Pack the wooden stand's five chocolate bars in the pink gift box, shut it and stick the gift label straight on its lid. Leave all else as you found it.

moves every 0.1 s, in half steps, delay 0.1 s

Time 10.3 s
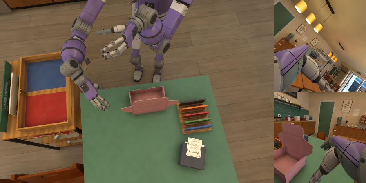C570 R451749330554584494529474408096t515488623i521606624m504606625r487607622e417736425 L463659352404503471474534590096t515512623i521394624m504394625r487393622e522739399

hold
Rt500503501i500497501m500497500r500497500 L519518496501498496500t500497501i500503501m500503500r500503500e539508483
Rt500508501i500492501m500491500r500491500 L542536492501498491500t500492501i500508501m500509500r500509500e583516468
Rt500512501i500489501m500488500r500488500 L565554487501496488500t500488501i500511501m500512500r500512500e621518462
R503500499t500512500i500488500m500488500r500488500 L575564486500496486500t500488500i500512500m500512500r500512500e641518469
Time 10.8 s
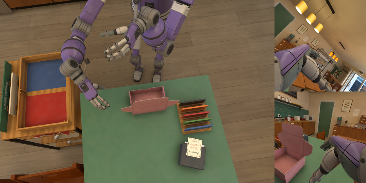C570 R450749330554584494529474408096t515491624i521602625m504603625r488603622e417736425 L467662351405506470474534590096t515509624i521398625m504398625r488397622e530740395

Rt500511500i500489500m500488500r500488500 L579570484503496482500t500489500i500511500m500512500r500512500e631522491
Rt500512500i500489500m500488500r500488500 L579568484503496482500t500488500i500511500m500512500r500512500e610526513
Rt500514500i500488500m500488500r500488500 L578568486503494482500t500487500i500511500m500512500r500512500e600528528
Rt500512500i500489500m500488500r500488500 L581572485503494482500t500488500i500511500m500512500r500512500e600528538
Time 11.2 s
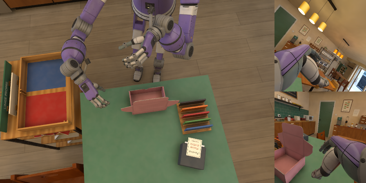C570 R451749330554584494529474408061t515509624i521585626m504585625r488585622e417736425 L485679347407518467475537590061t515491624i521415626m504415625r488415622e561747395

Rt500510500i500488500m500488500r500488500 L582572484503494482500t500490500i500512500m500512500r500512500e601522543
Rt500509500i500495500m500493500r500495500 L582572484501496484500t500491500i500511500m500511500r500510500
Rt500502500i500494500m500495500r500495500 L578568486501496484500t500492500i500506500m500505500r500505500
Rt500503500m500497500r500497500 L578570486501494484500t500497500i500503500m500503500r500503500
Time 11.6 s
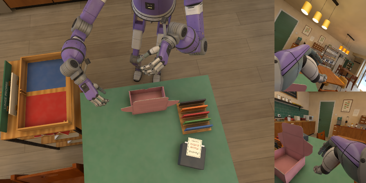C570 R451749330554584494529474408037t515520624i521573626m504572625r488573622e417736426 L500692344411528464476538589037t515480624i521428626m504429625r488428622e577750402

Ri500498500m500499500 L579570484503494482500t500501500i500502500
Rt501510498i500495499m500497499 L582572484503494482500t500497499i500504499m500502499
Rt500501500i500499500m500499500 L582572484503494482500t500498500i500501500m500501500
Rt499500500 L579572484501494484500i500499500
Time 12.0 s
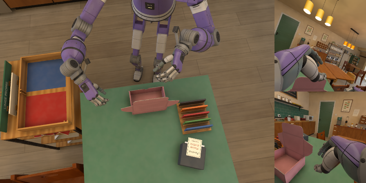C570 R451749330554584494529474408027t516527624i521568625m504569625r488570622e417736425 L519709340418541460477540589028t515476624i521433625m504432625r488431622e600749419

Rt499497501 L579570484501494484500e569472562
Ri500501500 L579572484503494482500
R500500500 L579570484503494482500
L579570484501494484500
